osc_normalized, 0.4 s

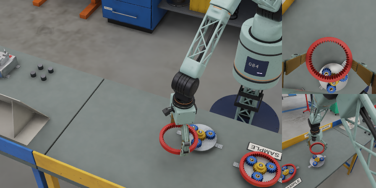R 897 -205 78, 2 -1 -100, -83 -56 -1, 175. Camera 1998 112 1479, -65 -30 -70, -41 91 -1

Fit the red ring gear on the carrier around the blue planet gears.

[-0.436, 0.330, -0.020, 0.001, 0.003, -0.029, -0.79]
